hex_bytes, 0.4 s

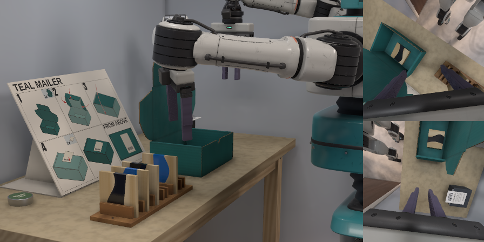R 158 185 1838, 0 100 0, -90 0 44, 30. L -3 276 1462, 4 96 26, 29 24 -93, 111. Base. Camera 423, 0 18 98, 100 0 0

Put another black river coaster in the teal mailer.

800800800800800800C3C5C9A9B7058789AA4E0209800800800
